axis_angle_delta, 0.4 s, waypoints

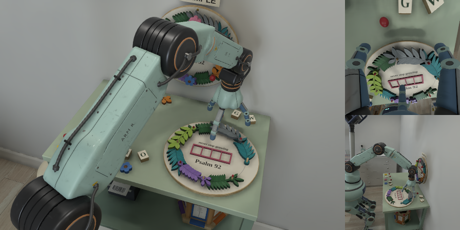R 546 -229 63, 0 0 -100, -69 -72 0, 142, tips 0 -82 147, 71 41 147, -71 40 147. Base. Camera -280 -272 812, 72 19 -67, 29 -96 4

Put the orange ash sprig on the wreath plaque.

position: 0.5 4.8 0.5; rotation: 0.01 0.01 1.00 32.7; thumb: 0.0 0.1 0.0; index: 0.0 0.0 0.0; middle: 0.0 0.0 0.0
base: 0.0 0.0 0.0
